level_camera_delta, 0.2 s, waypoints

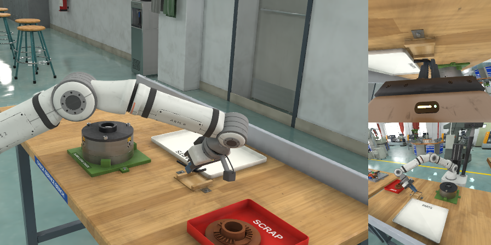R 41 525 1050, -40 74 54, -81 -1 -59, 6. Camera 580, 1 35 94, 100 -4 0

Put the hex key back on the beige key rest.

R506525497504502502494
